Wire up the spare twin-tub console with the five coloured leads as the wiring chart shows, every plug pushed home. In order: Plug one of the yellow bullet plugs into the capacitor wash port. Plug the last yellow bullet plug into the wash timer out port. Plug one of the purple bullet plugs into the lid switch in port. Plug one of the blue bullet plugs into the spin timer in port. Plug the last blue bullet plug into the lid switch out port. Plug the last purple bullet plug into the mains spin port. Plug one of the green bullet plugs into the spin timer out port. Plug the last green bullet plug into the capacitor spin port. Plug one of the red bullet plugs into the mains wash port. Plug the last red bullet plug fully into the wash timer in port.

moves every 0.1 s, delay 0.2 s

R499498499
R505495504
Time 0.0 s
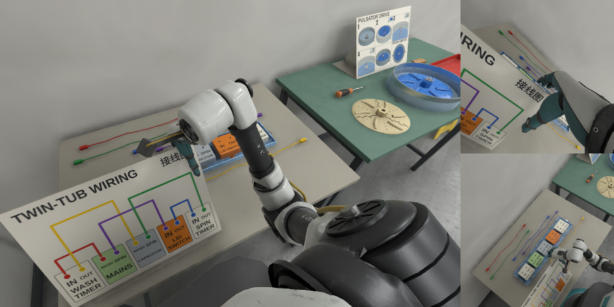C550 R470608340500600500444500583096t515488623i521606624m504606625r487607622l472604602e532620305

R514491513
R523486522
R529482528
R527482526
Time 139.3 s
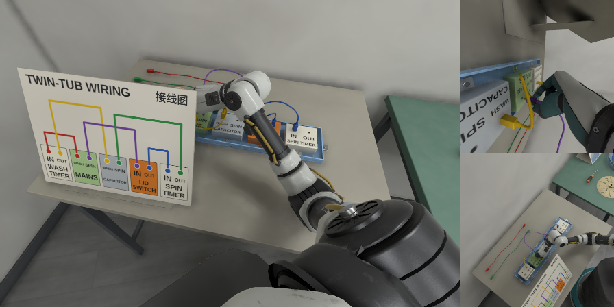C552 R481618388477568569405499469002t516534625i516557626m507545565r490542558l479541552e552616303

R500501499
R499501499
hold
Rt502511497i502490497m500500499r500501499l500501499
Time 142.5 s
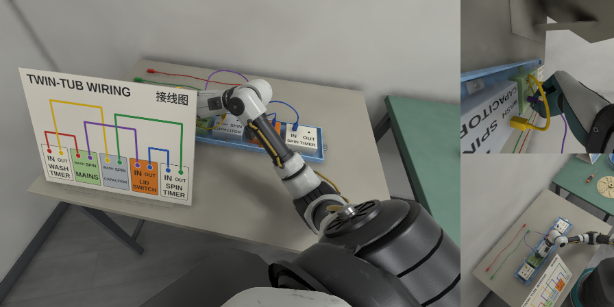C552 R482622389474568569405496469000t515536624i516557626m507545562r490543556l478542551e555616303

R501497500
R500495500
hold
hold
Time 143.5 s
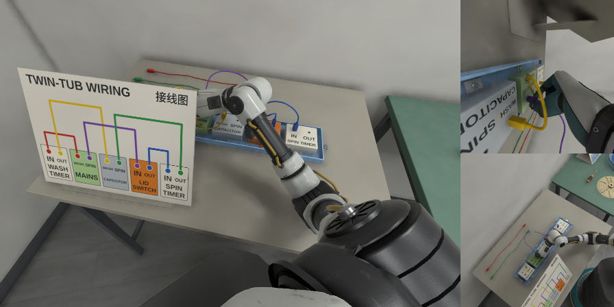C552 R482621388475568569405497469003t517534624i516559626m507545562r490543556l478542551e554616303

Rt499497500m500499507r500498506l501498505
R500496497t499496500i500505499m500499505l500499503
R503490490500501501500i500503500m500498505r500499503l501498503
R505481484499502501500t499498500m499498504r500500502l501498503
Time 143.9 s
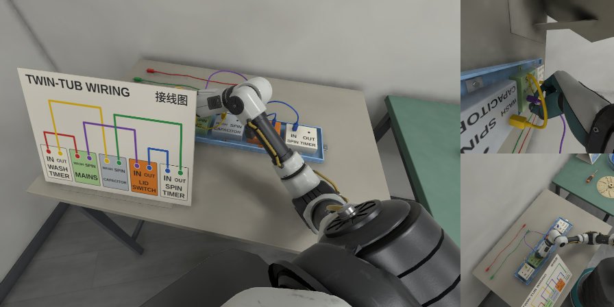C552 R482621388476568569405497469009t516530624i515564625m507544567r490541560l478540554e554616302

R504469485496505502500r500500502
R502457491493508504500m500500502r500500502
R500448499490512507500m500501502r500500502l500500501
R500443505488516510500r500500502l500500501
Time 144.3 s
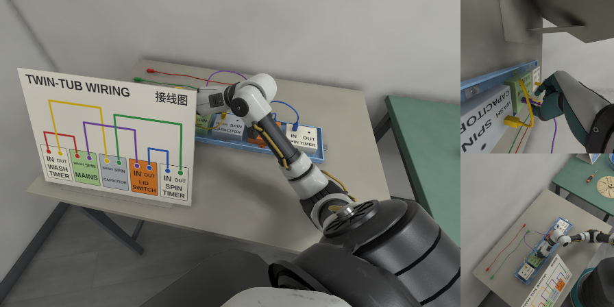C552 R483612384477570567404494474011t515528624i515566625m506542571r490541563l479538557e559613304

R503445512486520511500r500500502l500501501
R508453519485522511500m500501501
R514469530485523511500m500501501l500501501
R518484539485524510500m500501501
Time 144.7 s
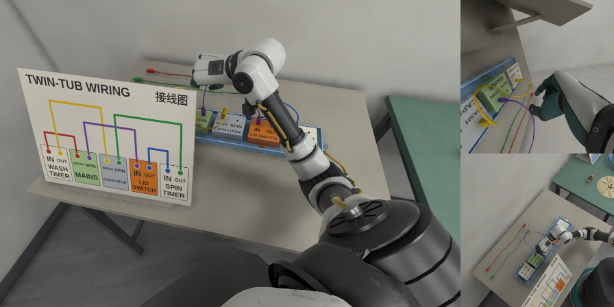C552 R485590387482579559403477501012t515528624i515566625m506543573r490540565l478539559e555606315

R522494547486525509500
R522497548487524508500
R519497544489523507500
R515494537491521506500
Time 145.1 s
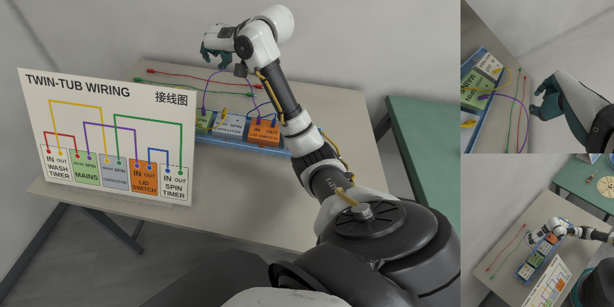C552 R493584404489589545414469540012t515528624i515566625m506543574r490540566l478539559e549599323

R512494528492517505500
R510495522494513504500
R507497515496509502500
R505497510497506501500
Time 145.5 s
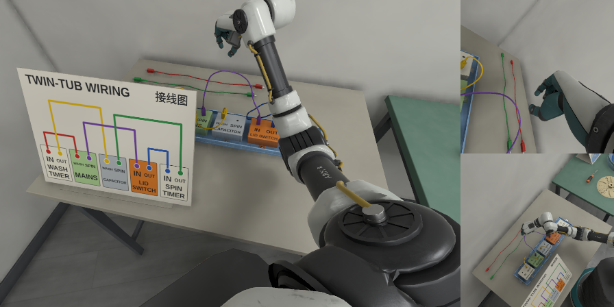C552 R500583418491594534432469566013t515528624i515566625m506543574r490540566l478539559e541593328

hold
R500498500
R499499498501501500500
hold
